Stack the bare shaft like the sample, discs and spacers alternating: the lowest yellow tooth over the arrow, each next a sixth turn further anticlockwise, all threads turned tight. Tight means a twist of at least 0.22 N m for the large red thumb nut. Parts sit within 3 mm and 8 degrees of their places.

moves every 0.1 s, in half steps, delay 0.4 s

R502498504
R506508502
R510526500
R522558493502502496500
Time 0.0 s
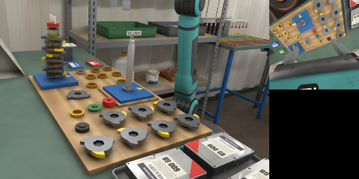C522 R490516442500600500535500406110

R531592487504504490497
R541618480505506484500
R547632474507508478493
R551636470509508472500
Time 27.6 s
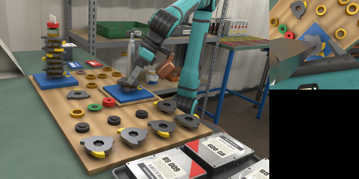C522 R501580469455589495496503600094

R517522647502500500486
R479534647
R444538641504502500490
R416536628
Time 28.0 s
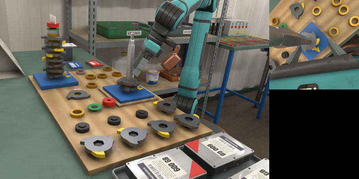C522 R507574476455589495496503600083

R401534615504500500500
R404526598504500500500
R422520582
R447512559
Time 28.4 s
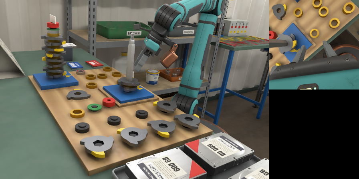C522 R506579499455589496496502600059

R470506537
R485502521
R495500512
hold
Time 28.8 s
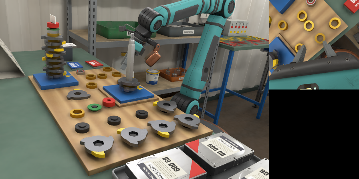C522 R491584516456590497496501600059

R500498504
hold
hold
hold
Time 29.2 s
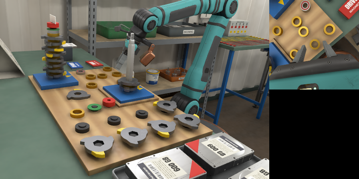C522 R487585521455589498496500600059

R502498500
R502498498
hold
R502498498
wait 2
R502514498
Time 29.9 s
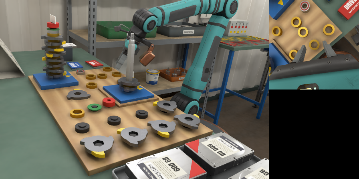C522 R487585522455589498496500600059

R502530496
R502544496
R502544498
R500536500
R502524500
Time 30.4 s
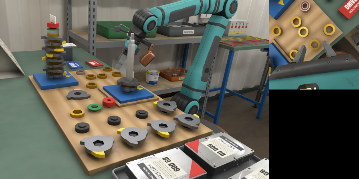C522 R487586521455589498496500600059

R502514500
R502506500500500500472
hold
hold
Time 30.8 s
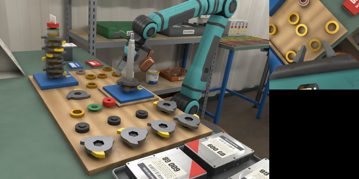C522 R486593520455589498496500600059

hold
R502496502
R502478502
R502456500
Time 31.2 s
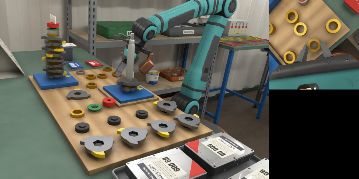C522 R486595520455589498496500600043

R506420490
R511392477
R518372457
R525366439
R531366425
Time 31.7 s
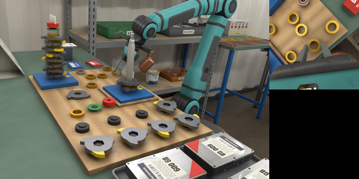C522 R486591520455589498496500600043

R532368416
R532372410
R532374404
R531380398
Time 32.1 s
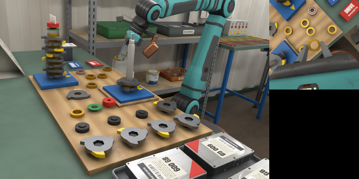C522 R489571513455589498496500600043

R529384393
R529396385
R528412379
R527444387
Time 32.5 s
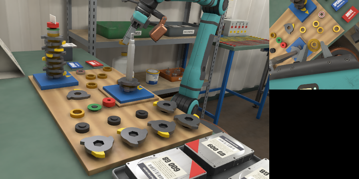C522 R494551499455589499496500600043

R524472403
R517492431
R512500457
R507502480
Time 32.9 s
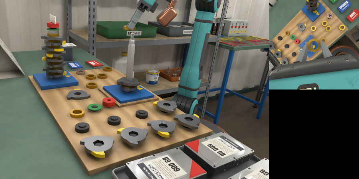C522 R498534480455589499496500600043

R504500492
R502500498
hold
hold
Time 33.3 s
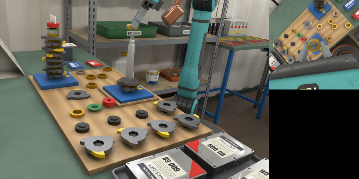C522 R501533469455589499496500600043

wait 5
R502496504
hold
hold
R500516502
R500536502
R500560502
R502568502
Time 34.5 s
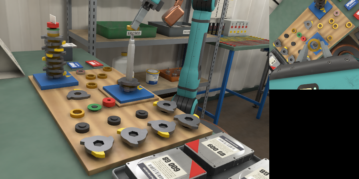C522 R501533468455589498496500600043

R502566502
R502556502
R502558504
R502566504
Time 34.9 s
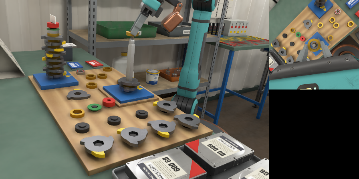C522 R501540468455589499496500600043

R502582504498500500500
R502590502496500500500
R502596502494500500500
R502596502492500500500
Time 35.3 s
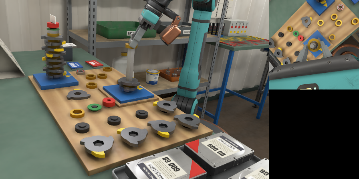C522 R501550468455589498496500600043

R502588502
R502574502
R502552502
R502534502
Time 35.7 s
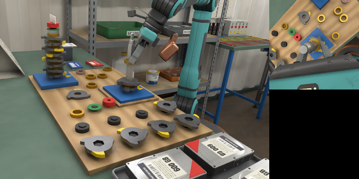C522 R501565468455589497496502600043

R502516504
hold
hold
hold
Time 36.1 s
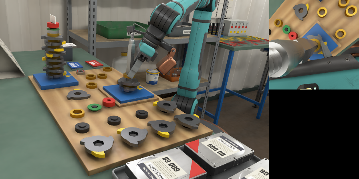C522 R501577468455589495496504600043

R502496502500500500515
R502492502
R502476502
R504462502
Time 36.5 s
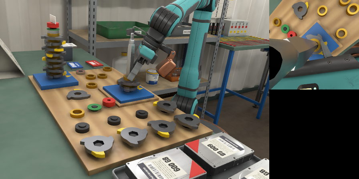C522 R501579468455589494496504600043

R514456499500502500500
R530462491500506500500
R557484471502522500500
R580506450502540500519
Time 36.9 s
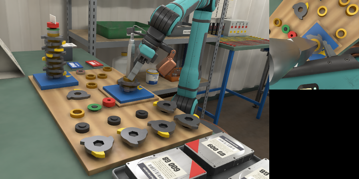C522 R501577468455589494496504600058

R597526429504560498500
R602534419504572498526
R604540415506578498500
R602542417504576500500
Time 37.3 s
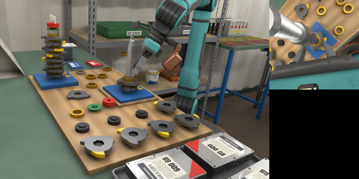C522 R506572465455589498503504600059

R591540430504560500500
R576536444502542498500
R552528464502524498500
R533520478
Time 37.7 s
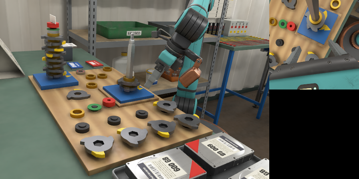C522 R522578452458589517540502591094

R516512491
R508506498
hold
hold
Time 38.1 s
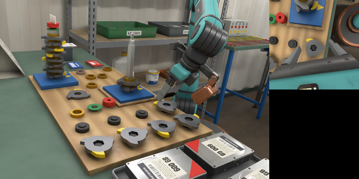C522 R534584443464589528561500579094

hold
R502498502
hold
hold
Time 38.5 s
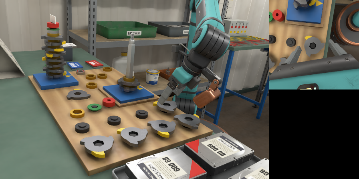C522 R535585442464589528561500579094

R500510502
R500522500
R500532500
R500530500
R500524502
R500516502
R500510502
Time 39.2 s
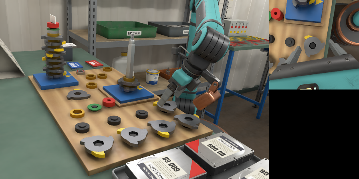C522 R535588442464589528561500579094

R502504502498498500472
hold
hold
R500496502500500500500
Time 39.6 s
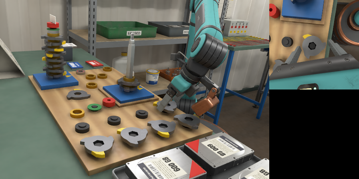C522 R535592441464589528561500579094

R500494502
R500478502
R500456504
R496430506500502500500
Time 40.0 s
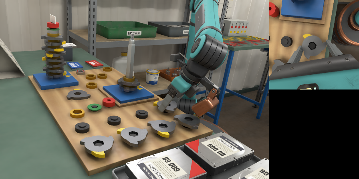C522 R535593442464589527561500579081

R491408512500504500500
R479386519500510502500
R471368527500514502500
R464356534500520502500
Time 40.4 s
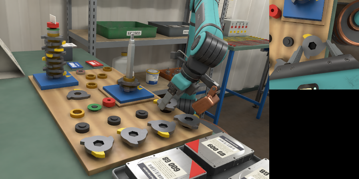C522 R535589441464589528561500579081

R460354538500522500500
R456356542500524500500
R452358546500526502500
R446362553502526502500
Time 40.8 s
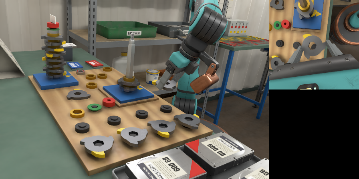C522 R531571444466589529565500576081

R437370559502524502500
R421394570502522502500
R409422576500520502500
R411460572500516502500
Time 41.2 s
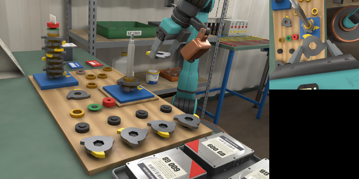C522 R524548451471590533575500566081

R425490560500512502500
R450506540
R469510525
R485506515
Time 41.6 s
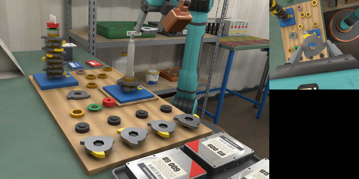C522 R511532462475589537583500556081

R492502510
hold
R500498504
hold
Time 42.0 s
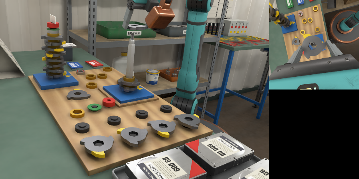C522 R503533468476589538585500553081

hold
R500518502
R498542502
R498566502
R498574502
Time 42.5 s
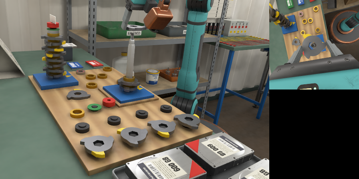C522 R502534469476589538585500553081

R500570502
R502562502
R502568502
R502582502
